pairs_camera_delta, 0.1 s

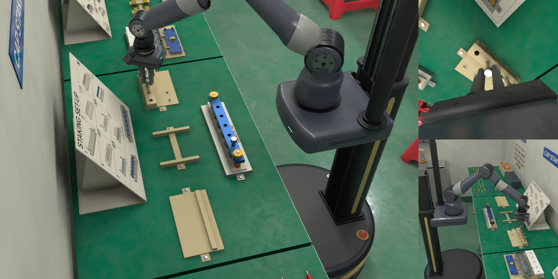R -214 -205 1676, -1 71 71, -96 -20 18, 18. Base. Camera 1925, 0 -71 -71

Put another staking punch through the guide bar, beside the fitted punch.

position x=+4 y=-21 z=-28 rotation rx=+0.0 ry=-0.2 rz=-0.2 grip=-18 | base forward=+0 left=+0 turn_left=+0.0
